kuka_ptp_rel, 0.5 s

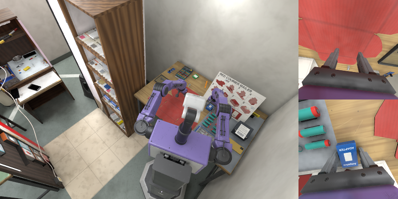R joints 105 -7 -3 51 23 -64 43, 644 -194 158, 0 0 -100, 39 92 0, 64. L joints 111 -3 20 62 -14 -38 12, 677 90 193, 31 -13 -94, 39 92 0, 57. Torso joints 794. Base. Camera -334 40 1442, 54 21 -82, 37 -93 0

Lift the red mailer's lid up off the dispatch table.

R: PTP_REL {A1 7.69, A2 -0.80, A3 1.08, A4 4.87, A5 0.93, A6 -3.23, A7 1.79}
R: GRIP(60.9)
